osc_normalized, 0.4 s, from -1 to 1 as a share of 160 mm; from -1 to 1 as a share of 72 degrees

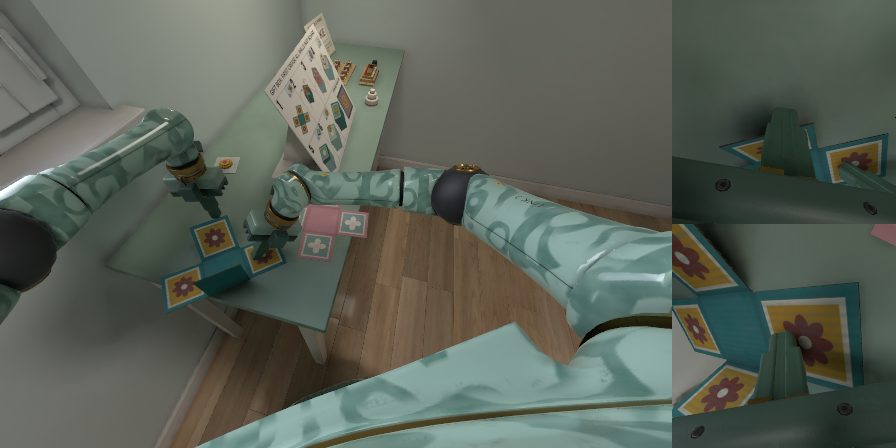R 476 63 815, -7 58 -81, 11 -80 -59, 0. L 601 139 853, -12 -2 -99, -34 -94 6, 0. Base. Head -18 54. Camera 144 -23 1340, 55 -18 -81, -31 -95 0

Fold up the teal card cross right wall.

[0.000, 0.000, 0.000, 0.000, 0.000, 0.000, 1.00, -0.273, 0.001, 0.147, -0.005, 0.043, -0.001, 1.00, 0.000, 0.000, 0.000, 0.000, 0.000]
